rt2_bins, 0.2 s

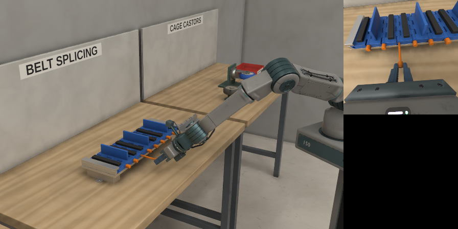R 710 -328 53, 33 -64 -69, -88 -47 0, 12. Base. Camera 1429 899 802, -50 -79 -36, -85 53 0

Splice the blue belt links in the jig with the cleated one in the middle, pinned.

0 138 109 128 128 128 128 254 128 128 128
